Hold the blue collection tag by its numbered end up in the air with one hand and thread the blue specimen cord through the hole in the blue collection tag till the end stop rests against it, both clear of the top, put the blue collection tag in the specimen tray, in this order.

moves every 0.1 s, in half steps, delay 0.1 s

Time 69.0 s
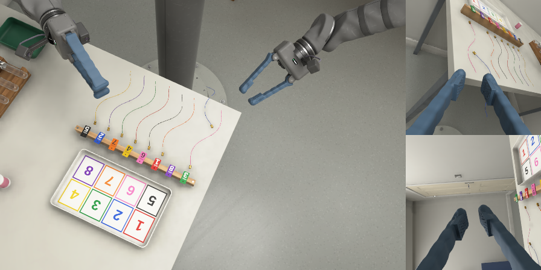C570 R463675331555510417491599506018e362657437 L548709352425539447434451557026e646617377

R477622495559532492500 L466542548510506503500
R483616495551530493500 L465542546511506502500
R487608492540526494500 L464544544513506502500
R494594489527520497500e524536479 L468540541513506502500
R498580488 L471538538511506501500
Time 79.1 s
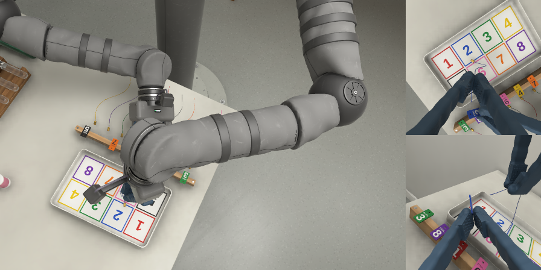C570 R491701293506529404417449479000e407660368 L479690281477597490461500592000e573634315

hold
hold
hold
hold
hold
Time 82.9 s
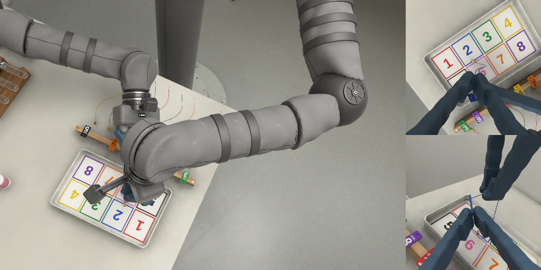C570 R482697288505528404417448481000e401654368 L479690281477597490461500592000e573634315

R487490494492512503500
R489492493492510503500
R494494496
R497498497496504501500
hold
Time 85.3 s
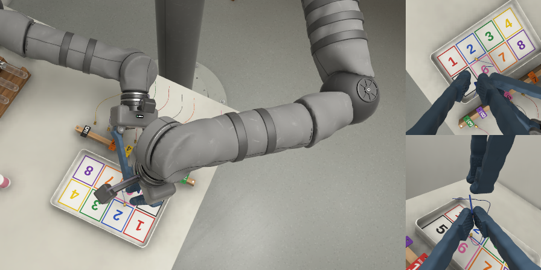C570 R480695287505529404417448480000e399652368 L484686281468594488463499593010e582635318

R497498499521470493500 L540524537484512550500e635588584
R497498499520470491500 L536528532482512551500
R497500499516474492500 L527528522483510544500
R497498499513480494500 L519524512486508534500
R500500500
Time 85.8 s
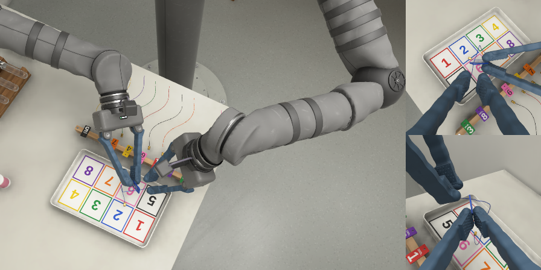C570 R479695287522539411420455460000e391640368 L490691287441579482470500595010e603648331

R500498500504494499500 L503508503495502510500
R500502500
R500500500
hold
hold
L499500496513504494500
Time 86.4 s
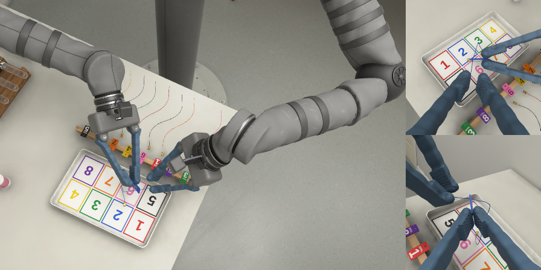C570 R479695287526541413421457456000e389636368 L491692287436574480471501596010e608652336

L495500493527508486500
L492498488541514477500
L490496489548516475500
L489498491541514477500
L486502496529510486500
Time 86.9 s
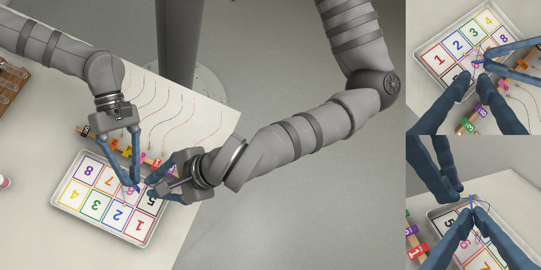C570 R479695287526541413421457456000e389637368 L490692285446584505478480595010e595646326

R500500500 L485508499
L487510500
L491508499
hold
hold
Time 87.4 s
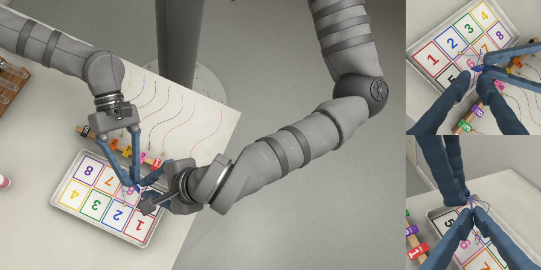C570 R479695287526541413421457456000e389637368 L487693285449585511479475595010e590645323

hold
hold
L500500500500500500490
hold
hold
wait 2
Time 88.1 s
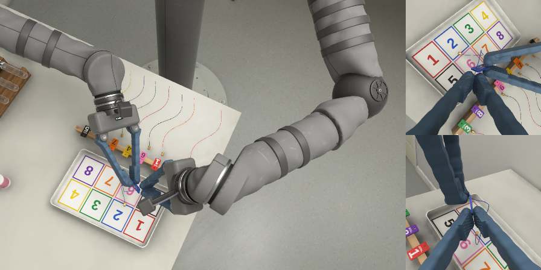C570 R479695287526541413421457456000e389637368 L487694285449585511479475595000e590645323

hold
hold
hold
hold
R496498499501502497500
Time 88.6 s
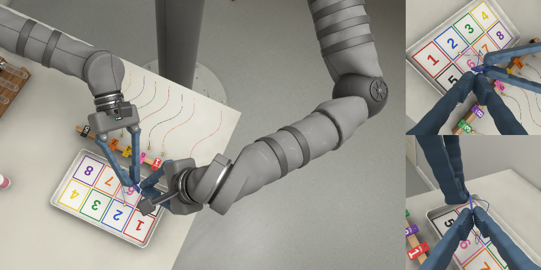C570 R479695287526541413421457456000e389637368 L487694285449585511479475595000e590645323

R493498498507504495500 L500500500497502499500
R485496499512508492500 L500498500496502499500
R482492496518510490500 L500498500494502500500
R478492497521514486500 L500496500492502501500
R475490496523514486500e492460496 L500498500492502501500
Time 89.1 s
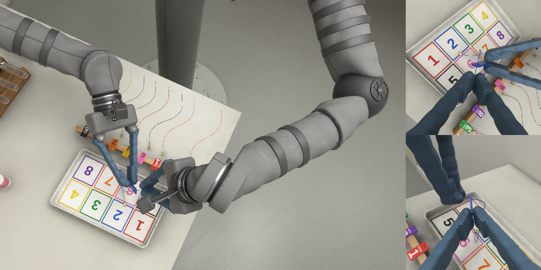C570 R477694287525545414418463457000e388635369 L487693285449585510480477595000e590645323

R473492495525516487500e492460496 L499498498492502501500
R468490494523516488500e490458497 L499498498492502501500
R465494491523516488500 L501498497492502501500
R459494491521516488500
R456494490519516489500 L499498498494502500500
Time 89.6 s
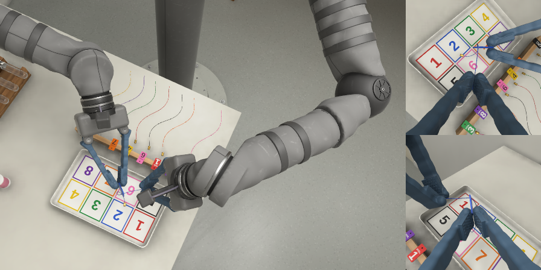C570 R472692286521556420411478461000e386628369 L487693285449586506481482597000e592645324

R454496489520516491500 L499498498494502500500
R454496489520516491500 L497496499492502501500
R453496487518516492500
R456498488516516492500 L499498498494502502500
R456500488514514493500 L499500498494502502500
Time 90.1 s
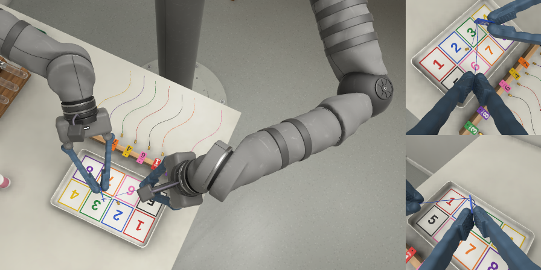C570 R462691283516565426405489470000e383621370 L487692284448586502483487598000e593645324

R456502488514514493500 L499500498494502500500
R453504487513514494500 L499500498
R456504488513514494500 L499500498496502499500
R456504488511512496500
R465502491509510497500 L499500498496500501500
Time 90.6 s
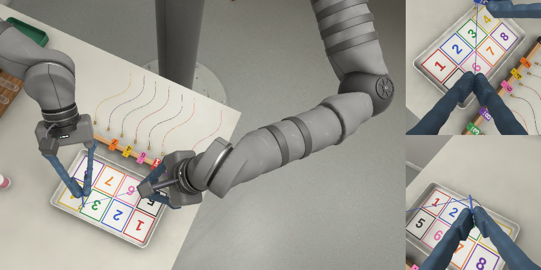C570 R452692280512572431402497479000e381616372 L487692284448586500484491598000e593645325

R472502493508508497500 L500500500496500501500
hold
hold
L500500500
hold
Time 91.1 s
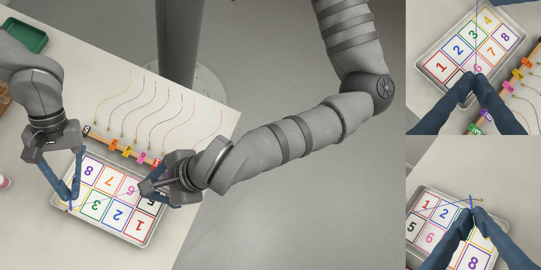C570 R448692279511574434401500483000e380615372 L487692284448585498484492598000e594645325

hold
R500500500
hold
hold
hold
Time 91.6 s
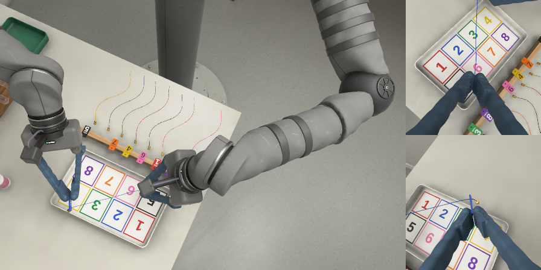C570 R448692279511574434401500484000e380615372 L487692284448585498484492598000e594645325

hold
hold
hold
R495500498
R489500498
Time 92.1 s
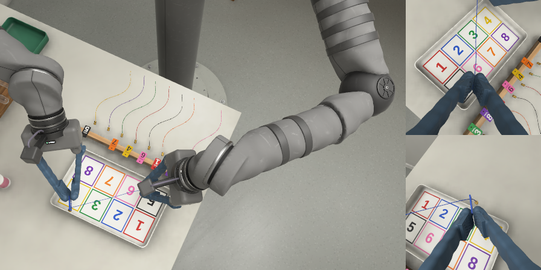C570 R448692279511574434401500484000e380615372 L487692284448585498484492598000e594645325

R482500496
R479500495
R481500494
R483500493
R486500496
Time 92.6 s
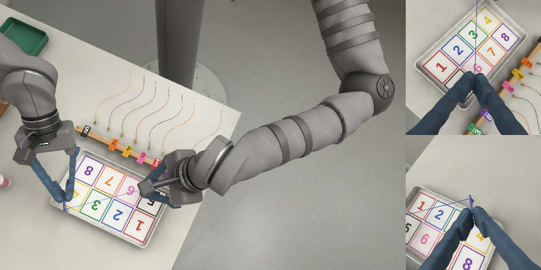C570 R445692279511574434401500484000e379615373 L487692284448585498484492598000e594645325

R490500497
hold
R497500499
hold
hold
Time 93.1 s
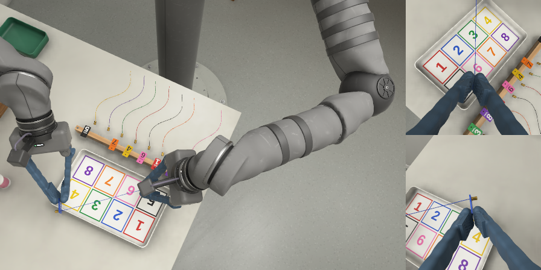C570 R443692278511574434401500484000e378615374 L487692284448585498484492598000e594645325

hold
R503504508503506497500 L502502499
R503510516509512495500 L502504499497500499500
R509518531518524492500 L504508499496502499500
R513526544526534489500 L506510500494502500500
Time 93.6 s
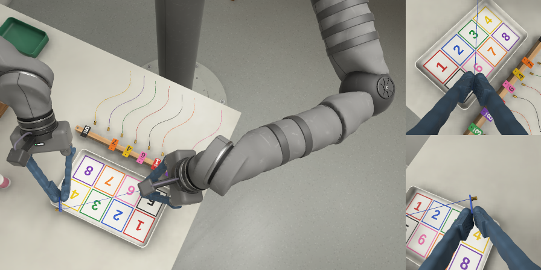C570 R443693279510576435401502487000e378615374 L487693284448585498484493599000e594645325

R516532554530544488500 L508512497492502501500
R516536558531548487500 L508516497492502501500
R514540552528546490500 L506522498492502501500
R511544543525540493500 L506528498494502500500
R507552527518528496500 L503538497
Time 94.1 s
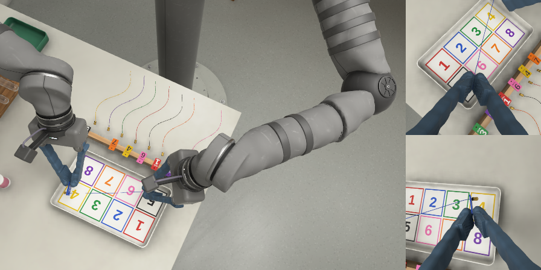C570 R446701290499587451403510521000e384614368 L488697283447585494486499599000e596647327

R503556514 L501548497
R502556506 L499552496498500501500
R500550500 L499550496
R499540498 L499540498
R499530498 L499530498
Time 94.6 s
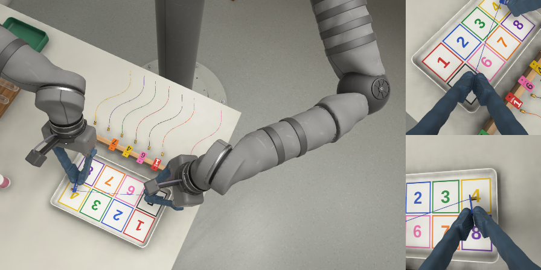C570 R447711292496589456405510528000e387619366 L489705283447585493486500599000e596650328

R500520500 L500520500
R500512500 L500514500
hold
hold
hold
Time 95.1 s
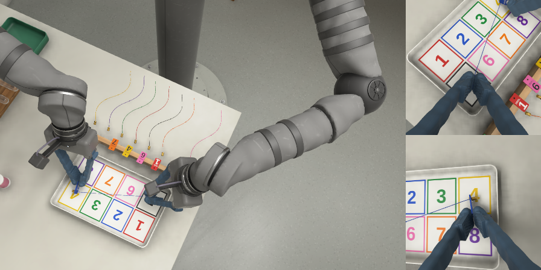C570 R447714292496589455405510528000e387622366 L488709283447585493486500599000e595652329

hold
R500500500500500500510
R500500500500500500506
hold
hold
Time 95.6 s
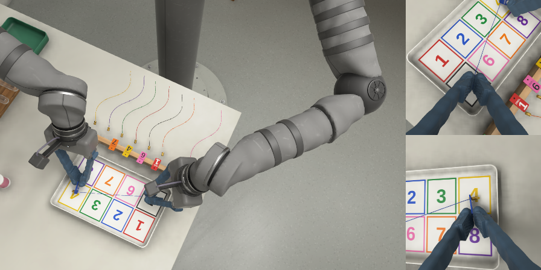C570 R447714292496589455405510528000e387622366 L488709283447585493486500599000e595652329

hold
hold
hold
hold
hold
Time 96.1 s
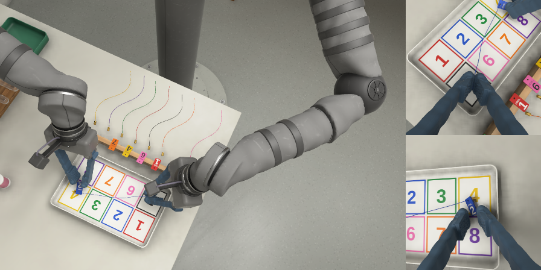C570 R447714292496589455405510528012e387622366 L488709283447585493486500599000e595652329

R501498502
R501492504
R501482508 L502500499
R499472511 L502502499
R501456516 L508506499
R501444521 L511512501
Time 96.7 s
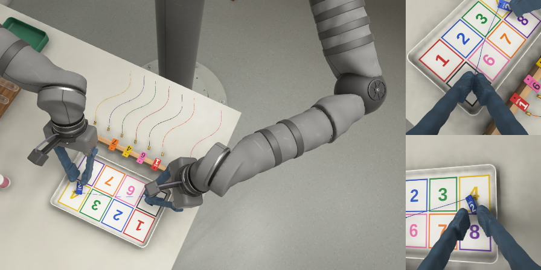C570 R447710294497589455405510528012e386619367 L489709283447585493486500599000e595652329

R501440521 L515514499
R500446519 L513512500
R502464512 L508508499
R500480506
L502502499
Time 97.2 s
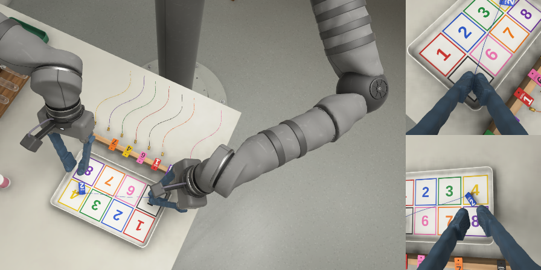C570 R447701297497589455405510528012e384613369 L491711282447585493486500599000e597653330

hold
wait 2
R500494500 L501500502500500500510
R501486502
R501476504
R500468506 L500498500
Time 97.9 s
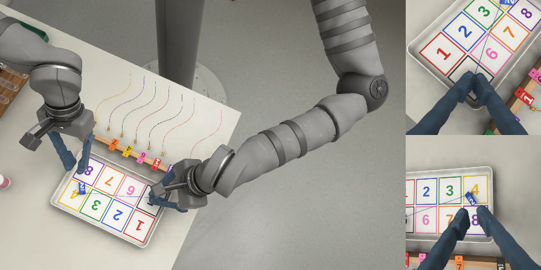C570 R447700297496589455405510528012e384612369 L491712282447585493486500599000e597653330

R501464508 L506490500
R501464510 L511478501
R501464508 L522450501
R501464508 L528424503
R501464508 L533398503
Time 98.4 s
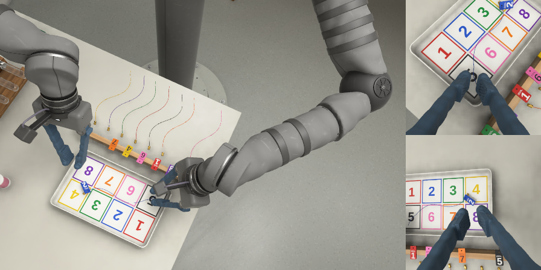C570 R447692299497589455405510528012e382607370 L493707283447585493486500599010e600650330

R500464506 L536386507
R500468506 L532394506
R500474506 L527412505
R501484504 L516444503
hold
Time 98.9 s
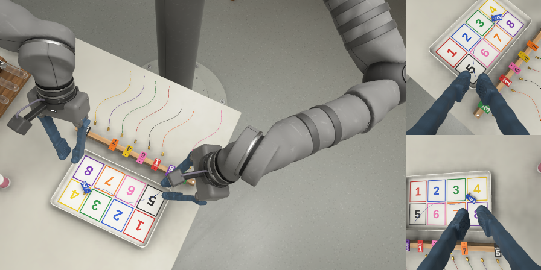C570 R447686300497589455405510528012e381603372 L499688284447585492486500599010e606641330

hold
hold
hold
L500500500
hold
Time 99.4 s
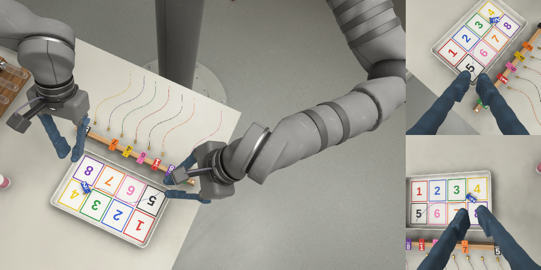C570 R447685300496589455405510528012e382603372 L500684284447585493486500599010e607639330

hold
hold
hold
hold
hold
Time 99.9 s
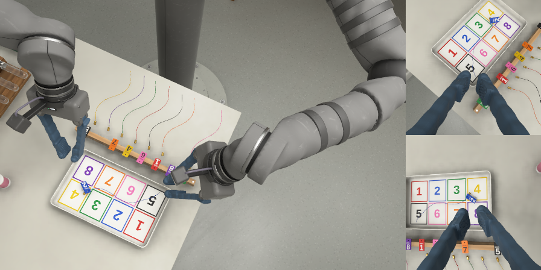C570 R447685300496589455405510528012e382603372 L500684284447585493486500599010e607639330

done
